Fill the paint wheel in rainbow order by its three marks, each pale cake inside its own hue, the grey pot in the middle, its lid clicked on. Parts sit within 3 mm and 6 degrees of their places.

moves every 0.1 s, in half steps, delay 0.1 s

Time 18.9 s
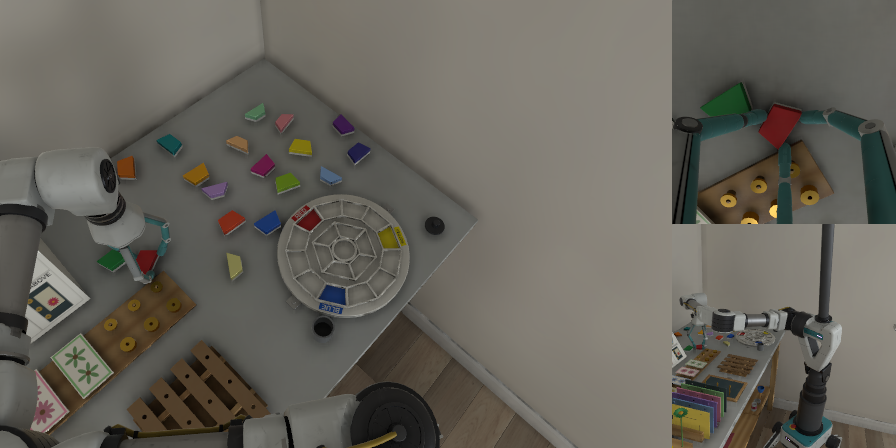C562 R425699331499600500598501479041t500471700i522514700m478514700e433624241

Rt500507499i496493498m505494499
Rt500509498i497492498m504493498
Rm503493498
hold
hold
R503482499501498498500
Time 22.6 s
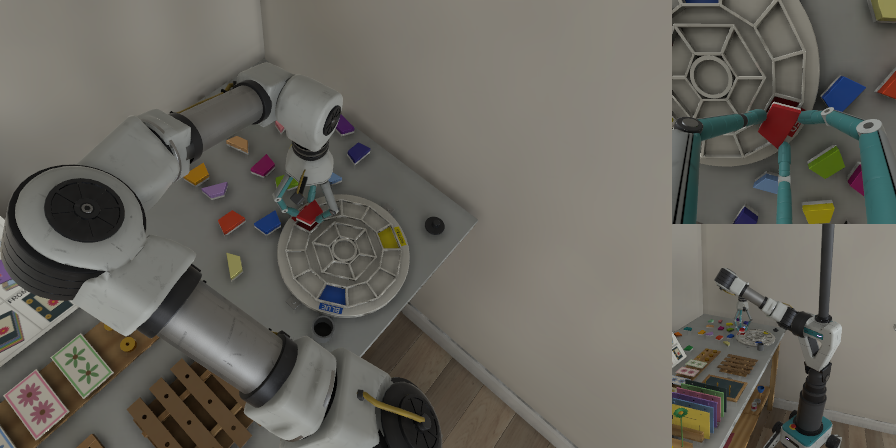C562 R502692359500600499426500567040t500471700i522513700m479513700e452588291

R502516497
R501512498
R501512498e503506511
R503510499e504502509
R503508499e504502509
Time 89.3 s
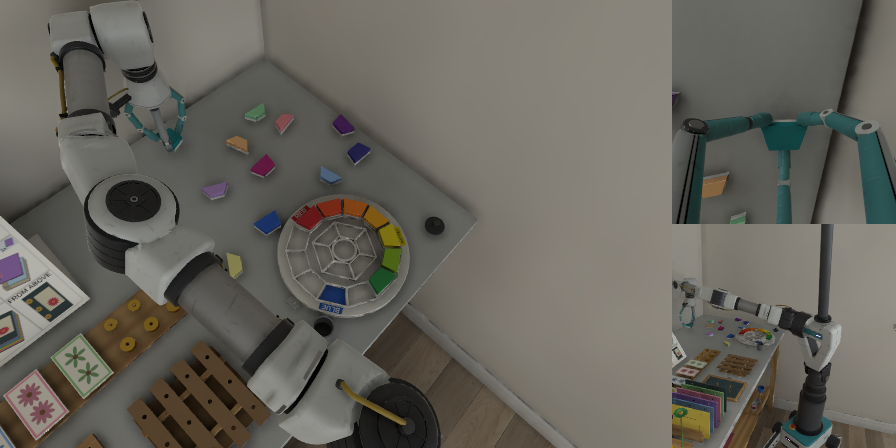C562 R424691400494600504457494590038t500478700i519512700m472516701e451618309

R617468409500472500500
R625484403499470497500e471454420
R628494402499470497500e478458428
R629498400499468497500e488458436
R629498400499470497500
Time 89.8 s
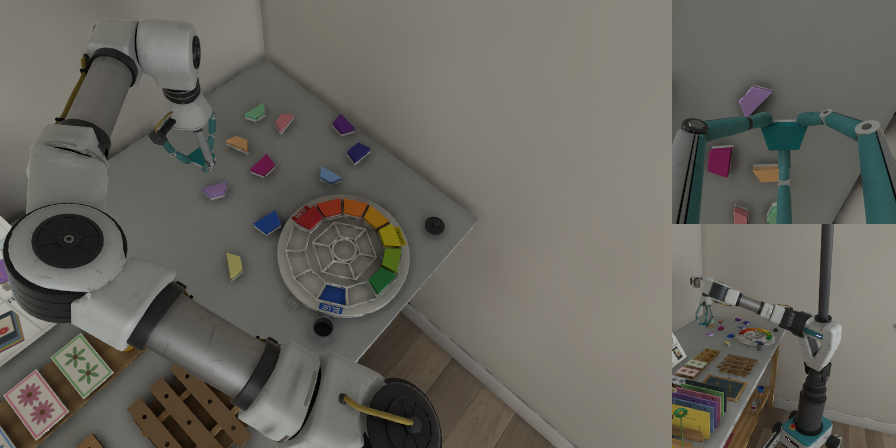C562 R450686379493600504438493578038t500478700i519512700m472516701e444602287

R629498400498470499500
R628498402498470499500
R628498402498470499500
R628498402499468497500e510466478
R628496402499468497500e514462483
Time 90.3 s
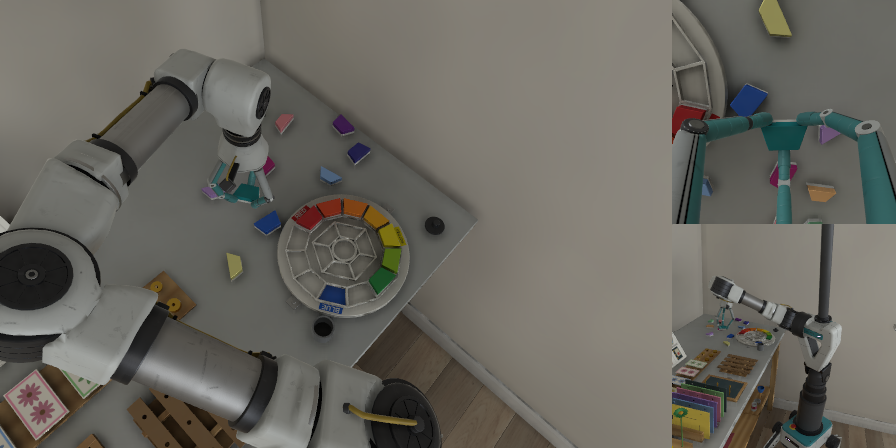C562 R473686361492600502424492564038t500478700i519512700m472516701e444595279

R628496402499468497500e517460489
R628498402499470497500e521466500
R626498401498470499500e523464508
R626498401498470499500e529464518
R625498403498470499500e534460526
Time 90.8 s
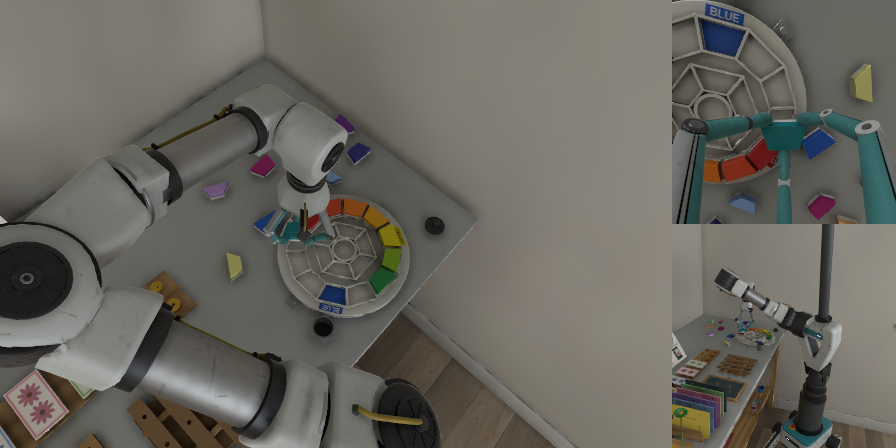C562 R502686338492600500410492544038t500478700i519512700m472516701e450583277

R621498407499470497500e540460531
R610500413499472497500
R597502424498476499500
R581510437498480499500
R564518451498484499500
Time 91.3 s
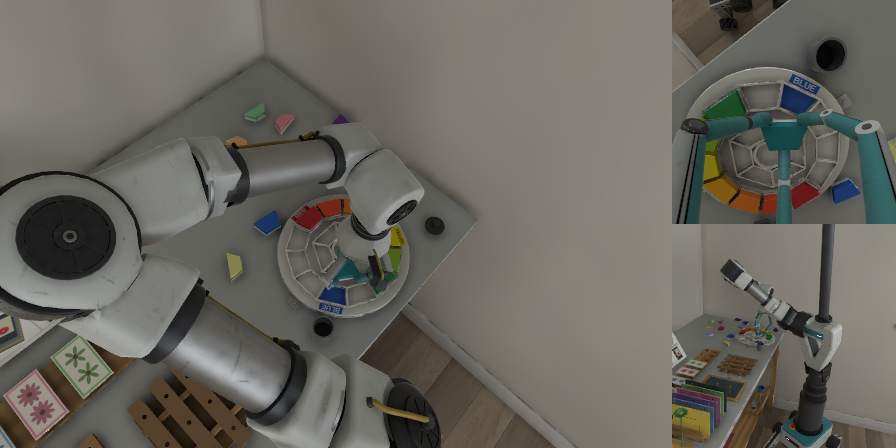C562 R524686320492600499404493526038t500478700i519512700m472516701e459574285

R541524468499488497500
R524524481
R511516492
hold
R504500497
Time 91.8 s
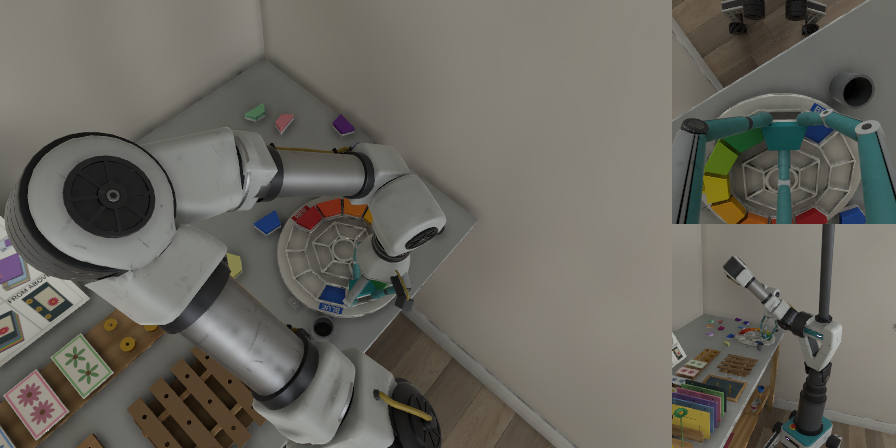C562 R530691316493600498402494521038t500478700i519512700m472516701e463573290

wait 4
R503498499
R502498501
hold
R502498501
hold
hold
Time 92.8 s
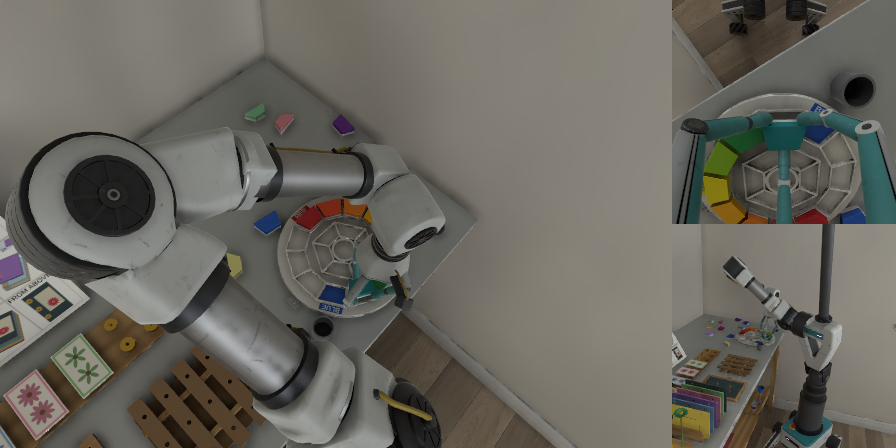C562 R530691316493600498402494521038t500478700i519512700m472516701e463573290

R504506497500498500500
R506514494
R506520494
R505520496
R503516499
R503514499
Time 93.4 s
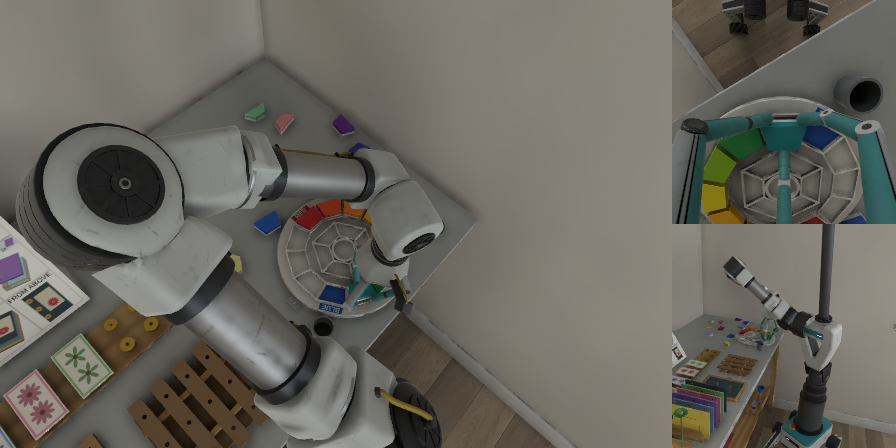C562 R530694316493600498402494520038t500478700i519512700m472516701e464574292

R503510499
R503508499
hold
hold
Rt500497500i502500499
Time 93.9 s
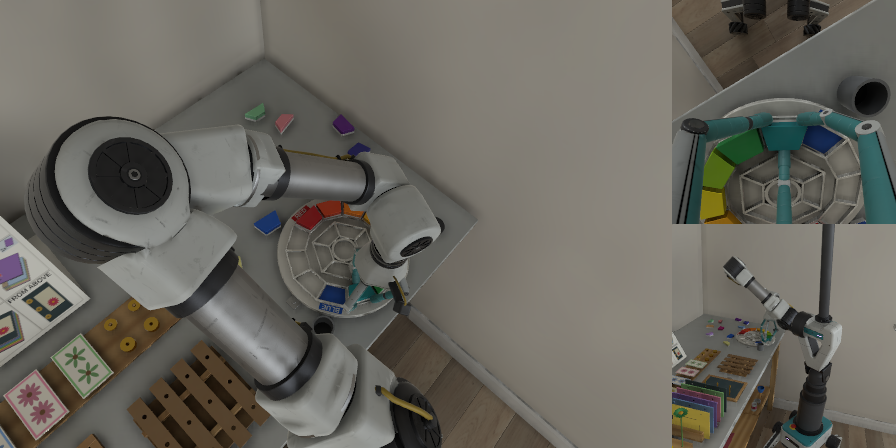C562 R530697316494600498402494520038t500478699i519513700m472516701e465574294

Rt500495500i504499499
Rt500495500i505499499
Rt500496500
Rt500499500i500501500m503498499
Rt500502500i497500500m499501500
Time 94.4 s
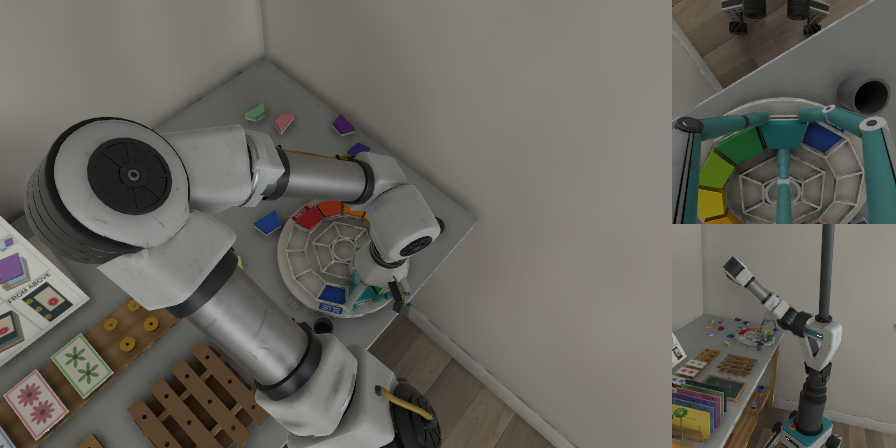C562 R530697316494600498402494520043t500473699i524512699m474515701e465574294

R504498497t500501500i498500500
R504496497i501501500m498501500
R503486499t500498500m498501500
R501468498499502502500t500497500i503502500m497501500
R495452504502516501500t500492500i506504500m496503499
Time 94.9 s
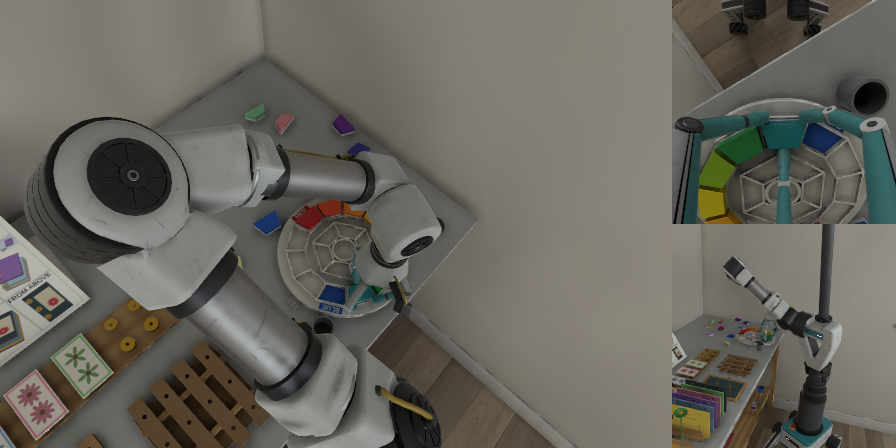C562 R530696316494600498402494520045t500473699i524513699m471517701e465574294

R487448511500538500500t500493500m498501499
R474454522500562500500i504503501m500500499
R458468534500580500500
R446480543500590500500
R438490550501594498500
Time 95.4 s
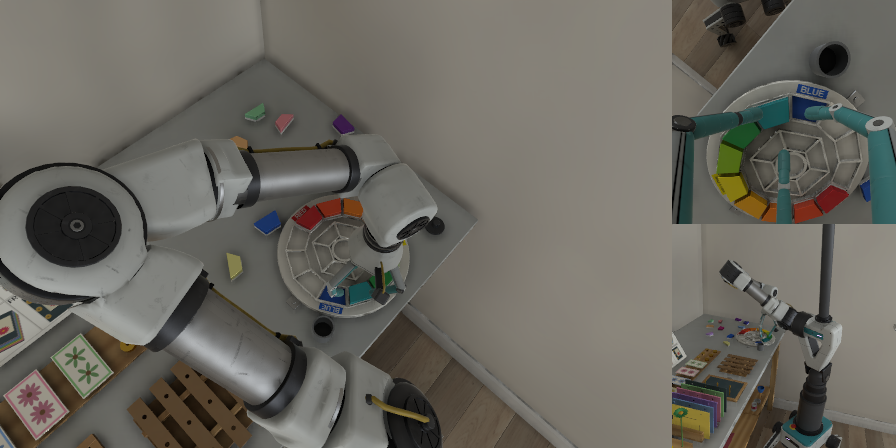C562 R524687321494600501419494559057t500466699i530517700m469518700e454580284

R437494552499594497500
R437498552498596499500
R439498553500596500500
R439498553500596500500
R437498552500596500500
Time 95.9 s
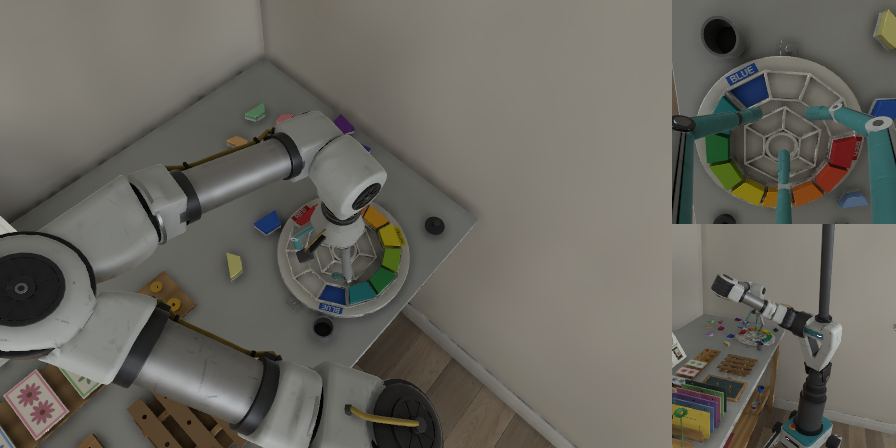C562 R510686333498600504475496597057t500466699i530517700m469518700e443596277

R437498552500596500500
R437498552499596502500
R439498553499596502500
R439498553497596501500
R439500553497596501500
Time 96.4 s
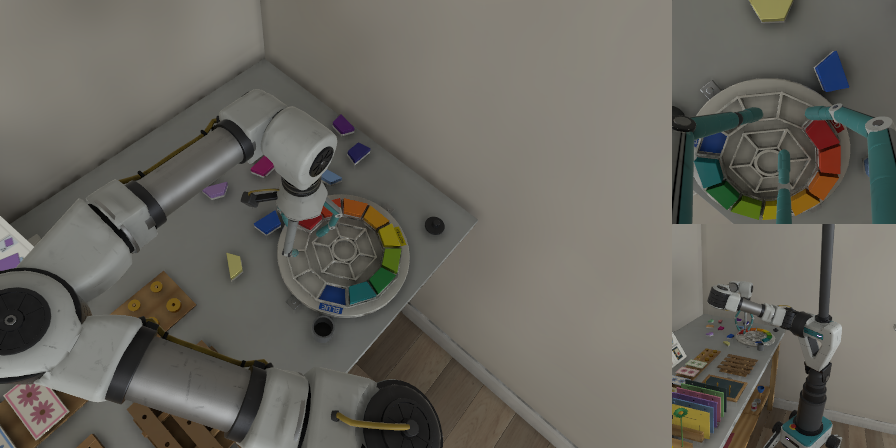C562 R498686343500600503536497593057t500466699i530517700m469518700e438606275

R440502551499594502500e493538512
R440508549499592502500e496534516
R447514546499588502500e498530520
R453520540499580502500
R464524532499570502500
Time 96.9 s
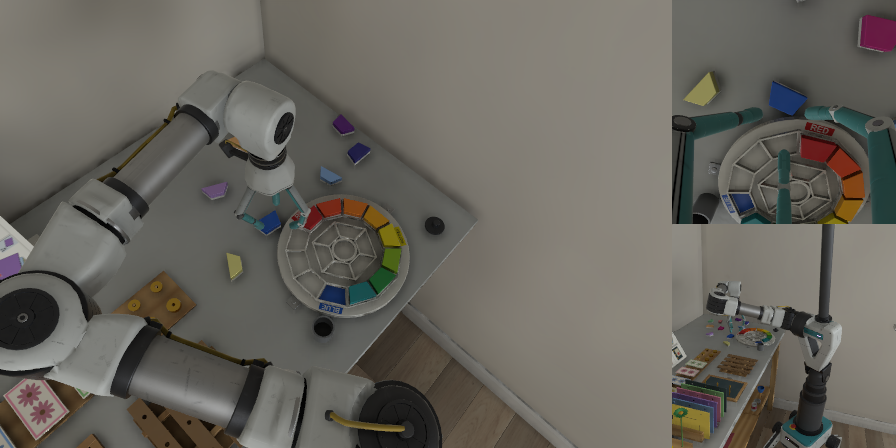C562 R485688354502600500586498551057t500466699i530517700m469518700e437614277

R474528522501558503500
R486526513502544501500
R494524506502528501500
R499516502500516500500
hold
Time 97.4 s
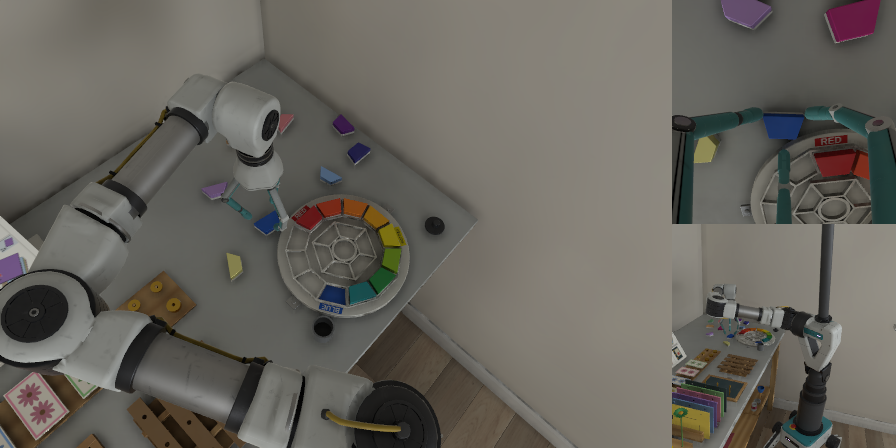C562 R480694358501600500599499517057t500466699i530517700m469518700e436620279

hold
hold
hold
R504510497501500503500
R504520497
R504526497503502504500
